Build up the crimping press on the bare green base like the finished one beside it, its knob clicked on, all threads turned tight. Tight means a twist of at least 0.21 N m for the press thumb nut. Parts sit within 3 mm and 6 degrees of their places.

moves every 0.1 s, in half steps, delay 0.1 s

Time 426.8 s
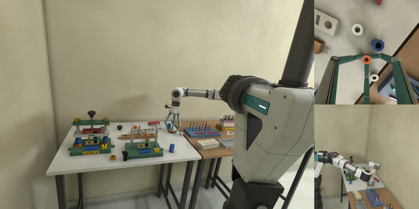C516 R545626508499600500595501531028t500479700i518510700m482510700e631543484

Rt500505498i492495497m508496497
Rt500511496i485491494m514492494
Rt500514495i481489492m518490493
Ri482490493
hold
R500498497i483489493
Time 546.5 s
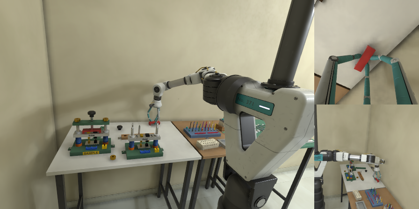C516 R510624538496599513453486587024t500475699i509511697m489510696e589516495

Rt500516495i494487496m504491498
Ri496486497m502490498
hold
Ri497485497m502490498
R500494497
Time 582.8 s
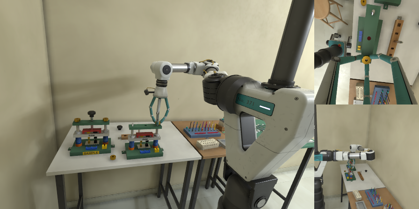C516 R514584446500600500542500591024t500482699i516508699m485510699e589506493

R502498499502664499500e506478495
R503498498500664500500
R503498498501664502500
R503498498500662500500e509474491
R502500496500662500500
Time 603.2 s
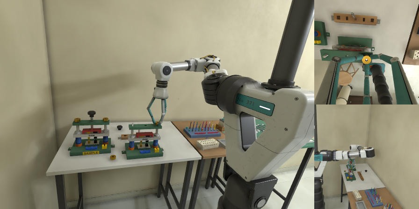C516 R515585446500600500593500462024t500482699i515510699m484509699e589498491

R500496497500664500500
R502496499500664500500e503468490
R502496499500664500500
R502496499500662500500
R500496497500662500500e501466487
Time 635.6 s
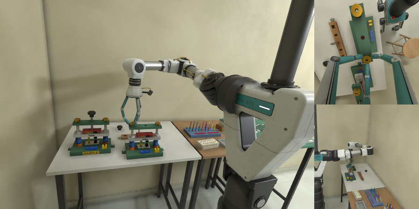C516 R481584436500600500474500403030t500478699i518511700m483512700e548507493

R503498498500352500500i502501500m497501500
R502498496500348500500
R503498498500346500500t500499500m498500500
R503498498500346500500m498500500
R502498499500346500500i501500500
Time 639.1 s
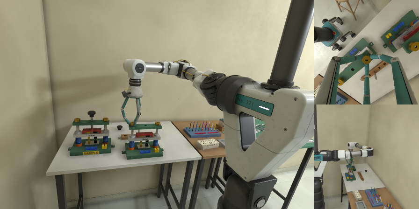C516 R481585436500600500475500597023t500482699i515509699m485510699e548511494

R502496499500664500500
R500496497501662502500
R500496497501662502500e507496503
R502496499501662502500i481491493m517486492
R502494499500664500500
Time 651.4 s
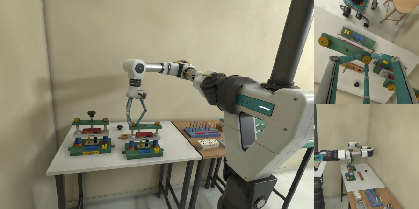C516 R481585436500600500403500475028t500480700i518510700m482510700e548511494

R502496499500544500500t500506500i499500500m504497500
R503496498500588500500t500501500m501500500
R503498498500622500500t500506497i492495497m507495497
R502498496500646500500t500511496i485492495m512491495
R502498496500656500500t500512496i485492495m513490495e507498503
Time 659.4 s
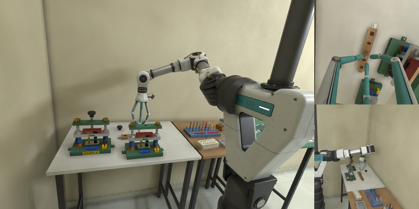C516 R487602479500600500505500400024t500481699i516509699m484509699e569496493

hold
R502516499
R502534499
R502546499
R502546499
R500536497
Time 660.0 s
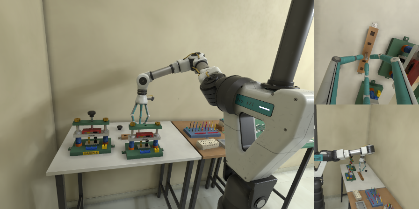C516 R486607479500600500505500400024t500481699i516509699m484509699e567498493

R503524498
R500512497
hold
hold
Rt500503500i499499500m501499500
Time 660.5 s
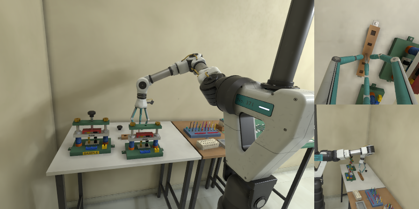C516 R486612479500600500505500400024t500481699i516509699m484509699e566499494

R503498498t500505500i497498500m503498500
hold
Rt500505500i497498500m503498500
R502498499t500505500i497498500m503498500
Rt500505500m503498500
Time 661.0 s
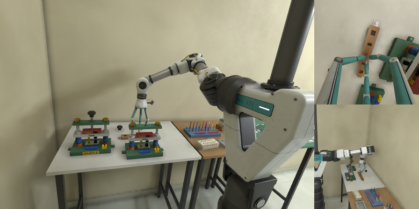C516 R486612479500600500505500400013t500489699i512507699m488507699e566499494

Rt500505500i497498500m503498500
Rt500505500i497498500m504498500
Rt500501500i499500500m501500500
Rt500505497i493496497m507496497
Rt500510495i487492494m513492494
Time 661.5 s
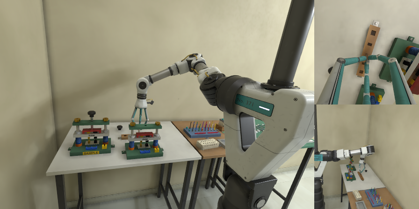C516 R486612479500600500505500400009t500492700i510506699m490506699e566499494

Rt500513494i483490492m517490492
Ri484491493
Rt500511496
Rm517490493
R503498498t500509497i483493493m517492493
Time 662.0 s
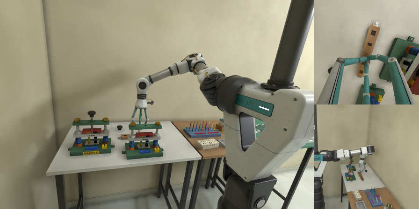C516 R486612479500600500505500400004t500496698i510504698m490504698e566499494

hold
hold
R502474499i482493493m518494493e508502501
R502446499e517496500
R500410497e528484497
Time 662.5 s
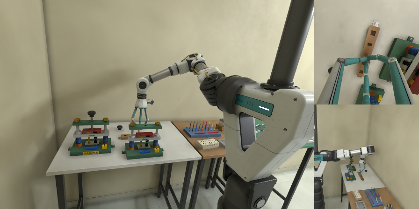C516 R486609479500600500505500400004t500496698i510505698m490504698e567498494

R503382493500498500500e530476493
R507364475499488498500e531474492
R515358452498474497500e527478493
R524372416496462495500t500507498i481494493m519495493e514486495
R531392386497452492500
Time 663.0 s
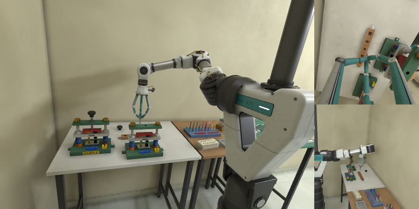C516 R488585473501600499515499401004t500496698i510505698m491504698e573493492

R536412365496448491500
R539424359496448491500
R537436367496454491500
R533448382497464492500e455522506
R524476416498476494500
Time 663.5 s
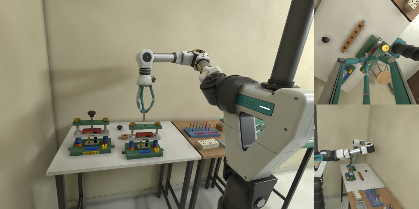C516 R495570447507600498546495412004t500496698i510505699m491505699e567494492

R514502448498486497500t500506498m520495493
R508516474
R505516489
Ri480494492m520495492
Rt500505498
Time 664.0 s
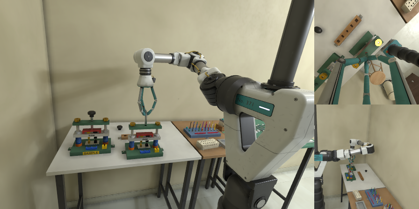C516 R497572441508600498552494415004t500496698i510505699m491505699e564496493

Ri480495492
Rm520496492
hold
hold
hold
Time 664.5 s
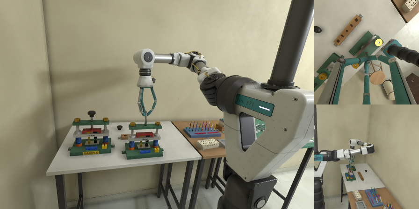C516 R496572441508600498552494415004t500496698i509506699m491505699e564496493

R504498499t500504499i481495493
R506498501
R505498504
R505498504
R505498504m520497492
R504500502i480495492
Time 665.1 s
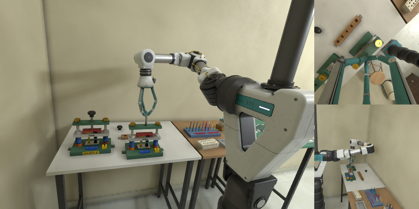C516 R497572442508600498552494415005t500496698i510506699m491505699e565496493

hold
R502502499t500503498m520496492
R503504498i480496492
R503504498t500503499
R503504498
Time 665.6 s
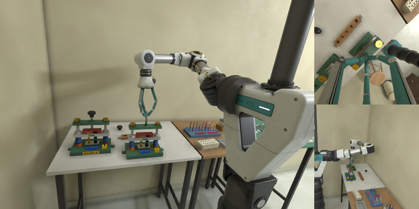C516 R497573442508600498552494415005t500496698i509506698m491506698e565496493

R502506499
R502498499
hold
hold
hold
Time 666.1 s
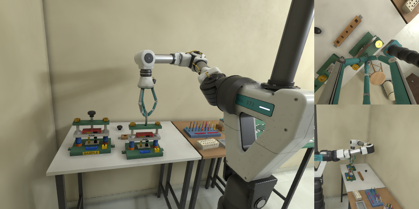C516 R497573442508600498552494415005t500496698i509506698m491506698e565496493

hold
hold
R500494497
R500492497t500503499
R502490496
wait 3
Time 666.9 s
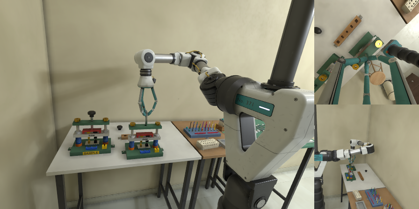C516 R497572442508600498552494415005t500496698i509506698m491506698e565495493

R502496499
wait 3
R500498500
hold
R500498503
R501500502
hold
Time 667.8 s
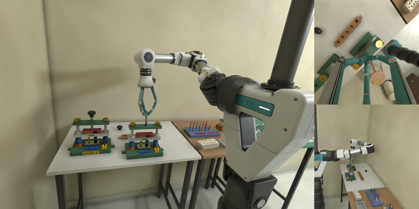C516 R497572443508600498552494415005t500496698i509506698m491506698e565495493

R502502499
R500504497
R500504497
R502504496
R503504498t500502499
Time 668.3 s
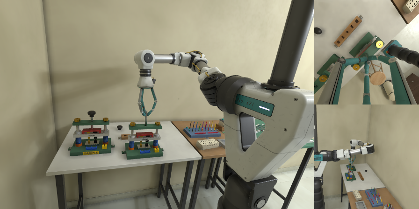C516 R497573443508600498552494415005t500496698i509506698m491506698e565495493

R503506498
R502496499
hold
hold
hold
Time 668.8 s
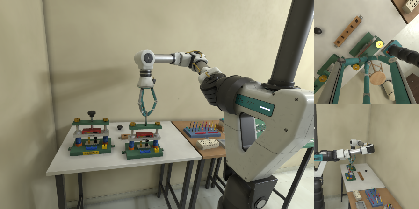C516 R497573443508600498552494415005t500496698i510506698m491505698e565495493

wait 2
R502496499
R503492498
hold
R503490498
hold
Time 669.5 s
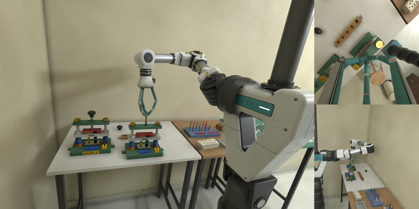C516 R497572443508600498552494415005t500496698i510506698m491505698e566495493

hold
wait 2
R500498497
R499498496
R500500493
hold
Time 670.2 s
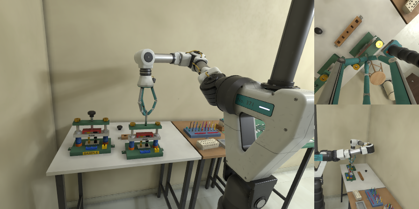C516 R497572443508600498552494415005t500496698i510506698m491505698e565495493

R501500494
R501500494
R502502496
R502502496
R503504498
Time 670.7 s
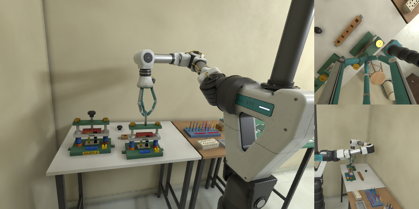C516 R496573442508600498552494415005t500496698i510506698m491505698e564496493

R502504499
R502504499
R502498499
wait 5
R500494497
R500492497
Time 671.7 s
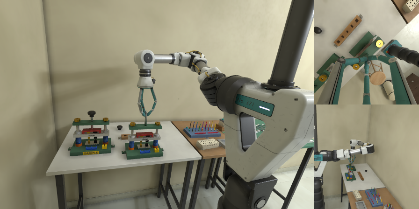C516 R496573442508600498552494415005t500496698i510506698m491505698e565496493

R502490496
R503490498
hold
hold
hold
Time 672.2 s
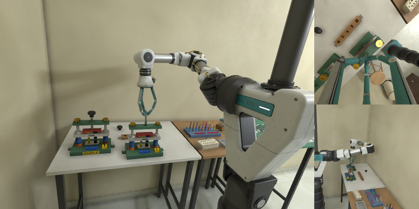C516 R496572442508600498552494415005t500496698i510506698m491505698e565495493

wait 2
R503498498
R506500498
R506502498
R503504498
R503504498
R500504497
R503504498
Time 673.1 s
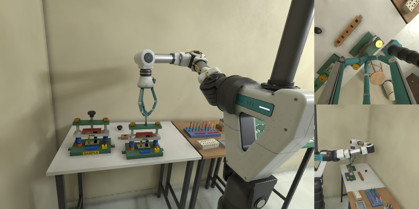C516 R497573442508600498552494415005t500496698i510506698m491505698e565495493

R503504498
R502498499
R502496499m520496493
hold
hold
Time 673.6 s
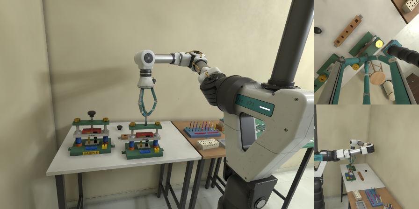C516 R497573442508600498552494415005t500496698i510506698m491505698e565495493

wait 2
R502494496
R502492496
R502492496
R502492499
hold
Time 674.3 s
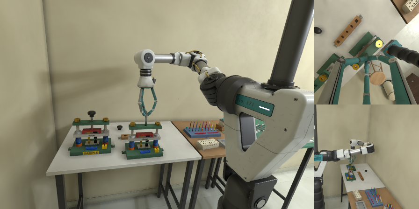C516 R497572442508600498552494415005t500496698i510506698m491506698e565495492

R502494499
hold
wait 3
R502498499
R500498500
hold
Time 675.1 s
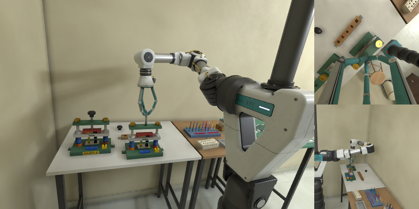C516 R497572442508600498552494415005t500496698i510506698m491506698e565495492

R498500501
hold
R500502497
R500502497
R502504496
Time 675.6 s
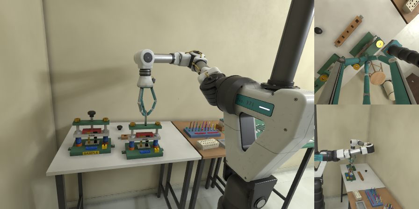C516 R496573443508600498552494415005t500496698i510506698m491506698e565495493

R502504499
R503504498
R502506499
R502496499
R502496499
hold
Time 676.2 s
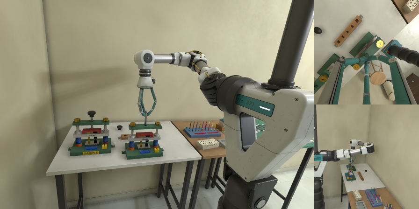C516 R496573443508600498552494415005t500496698i510506698m491506698e565495492

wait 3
R503496498
R503492498
hold
R500490497
hold
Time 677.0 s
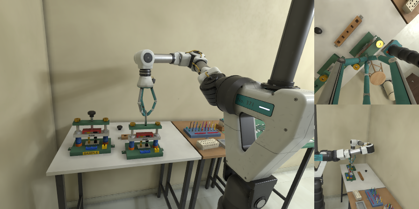C516 R496572443508600498552494415005t500496698i509506698m491506698e565495492

hold
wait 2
R503498498
R506498498
R507498500
R507498500
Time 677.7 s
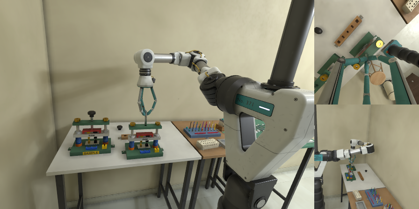C516 R497572443508600498552494415005t500496698i509506698m491506698e565495492

R507500500
hold
R504502499
R503504498
R503504498
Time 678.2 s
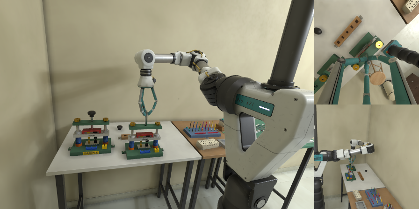C516 R497573443508600498552494415005t500496698i509506698m491506698e566494492

R503504498
R502504499
R502498499
hold
hold
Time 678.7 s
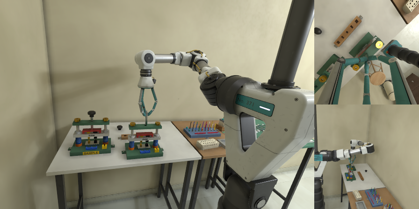C516 R497573443508600498552494415005t500496698i509506698m491506698e566494492

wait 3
R502494499
R500492497
R502492496498500501500
R502494496495500504500
R504496495494500505500
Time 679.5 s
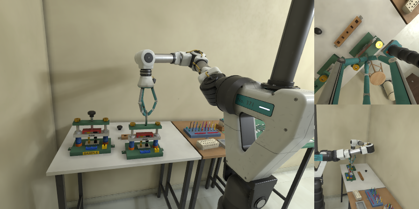C516 R497572443508600497552493415005t500496698i509506698m491506698e567494492

R502496496492500506500
hold
hold
hold
hold
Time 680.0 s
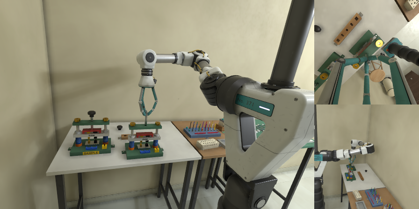C516 R497572442506600493552491415005t500496698i509506698m491506698e569494492

R504498495
R503500493
hold
hold
hold
R502496496
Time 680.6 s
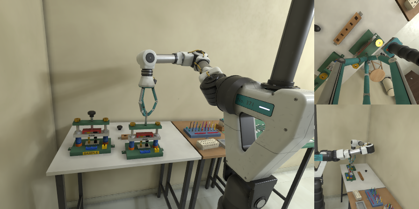C516 R497572442506600493552491415005t500496698i509506698m491506698e569494492

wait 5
R502498499
R502500499
hold
R503502498
R503502498
R503504498
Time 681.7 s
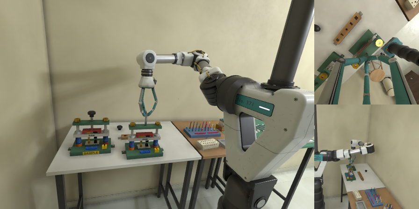C516 R497573442506600493552491415005t500496698i509506698m491506698e569494492

R502504499
R502504499
R502504499
hold
hold
